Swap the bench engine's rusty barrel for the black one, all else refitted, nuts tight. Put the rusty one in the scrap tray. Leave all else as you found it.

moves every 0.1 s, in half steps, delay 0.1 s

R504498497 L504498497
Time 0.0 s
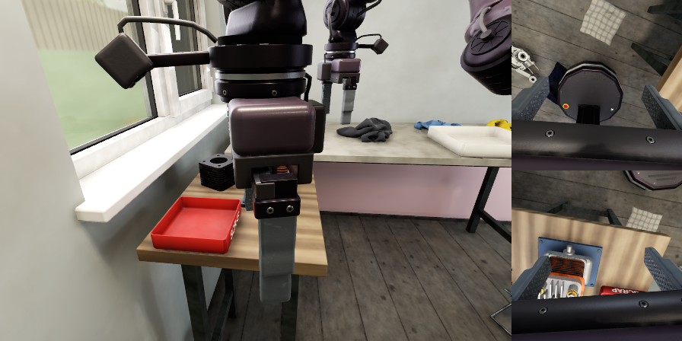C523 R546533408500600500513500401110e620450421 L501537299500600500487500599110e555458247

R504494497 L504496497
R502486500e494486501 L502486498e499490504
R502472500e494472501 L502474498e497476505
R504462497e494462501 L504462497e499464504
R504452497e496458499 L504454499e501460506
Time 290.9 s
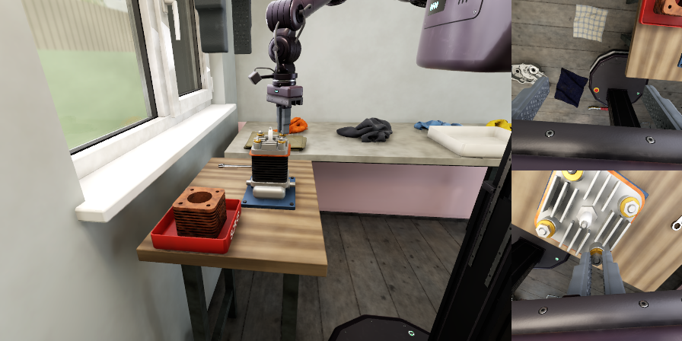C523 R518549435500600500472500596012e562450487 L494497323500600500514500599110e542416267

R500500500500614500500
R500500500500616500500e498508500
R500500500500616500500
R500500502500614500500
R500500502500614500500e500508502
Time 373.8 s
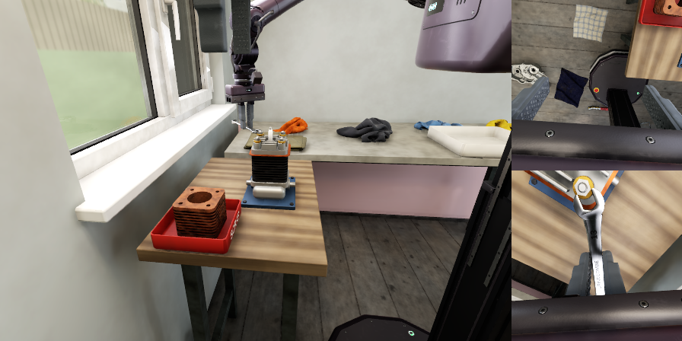C523 R492549453500600500413500451013e552443479 L494497324500600500514500599110e542416267

R509498492
hold
hold
hold
R506498497500502500500
R512498496500508500500
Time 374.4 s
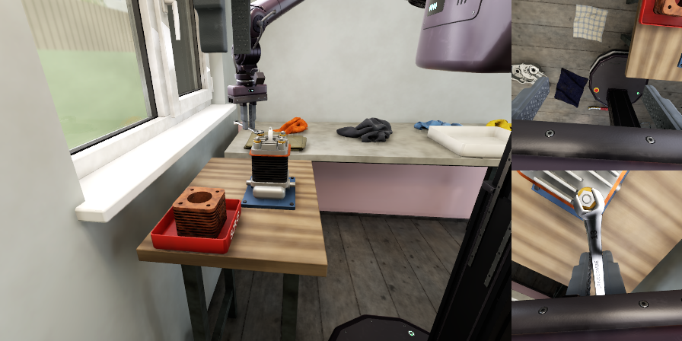C523 R493549452500600500413500451013e552443479 L494497323500600500514500599110e542416267

R518498501500520500500
R521498505500530500500
R525498504500534500500
R527498504500536500500
R529498503500538498500
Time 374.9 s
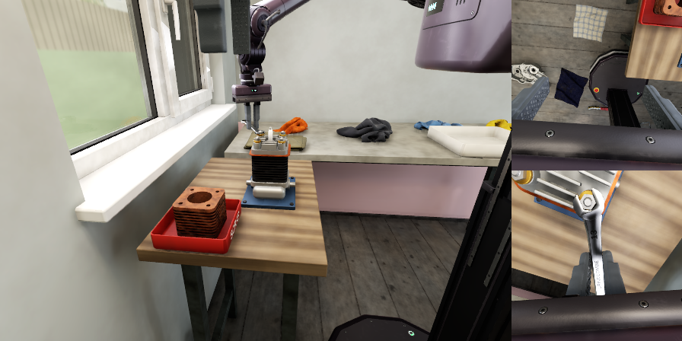C523 R497549453499600500404499473013e557445483 L494497324500600500514500599110e542416267

R531498501500538498500
R530498499500538498500e512520512
R532498497500536498500e512522512
R532498495499536496500e509512509
R533498493499538496500e509508507
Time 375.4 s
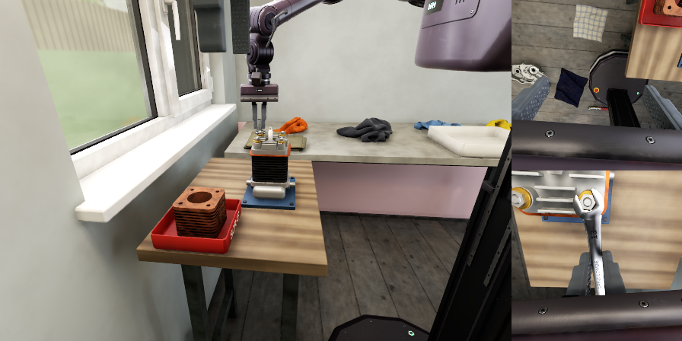C523 R503549454499600500401499510013e562448488 L493497324500600500514500599110e542416266

R533498491499538496500e507506505
R535498488499538496500
R534498486499538496500
R534498484498538498500
R533498480498538498500
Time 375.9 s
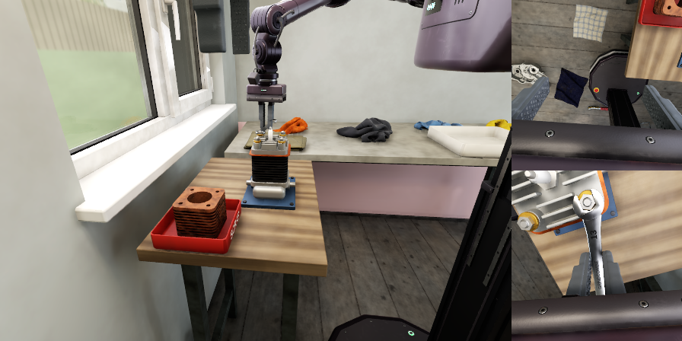C523 R508549453499600501409498541013e566450490 L493497324500600500514500599110e542416266

R533498479497538496500
R533498477497538494500
R532498473497538496500
R530498471497538496500
R529498469497538496500
